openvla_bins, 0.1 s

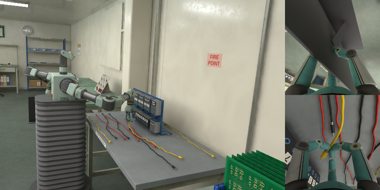R -109 225 2008, -5 98 20, -96 -10 26, 3, tips 0 -17 133, 5 2 133, -6 2 133. L -1046 68 2657, -17 90 39, 40 43 -81, 0, tips 0 7 146, 5 -6 146, -4 -6 145. Base. Camera 650, 6 -98 -18

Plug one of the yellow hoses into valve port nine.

130 128 124 127 141 130 0 128 128 128 128 128 128 128 128 128 128 128 128 128 128 128 103 128 128 128 128 128 128 128 128 128 128 128 128
